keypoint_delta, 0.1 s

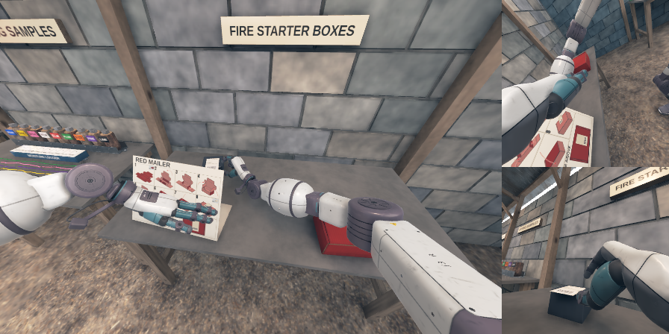R -144 564 719, -72 46 52, -5 -79 62, 20, tips 22 30 153, 23 85 155, 8 55 93. L -243 483 297, 10 100 2, -98 10 -15, 35, tips 73 -128 92, 37 -177 120, 6 -189 126. Base. Camera 1457, 0 62 78, 100 0 0

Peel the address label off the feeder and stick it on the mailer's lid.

R491506498501504497501497503t500501500i500500500m500500500 L500500500t500500500i500501501m500500499 B500500500
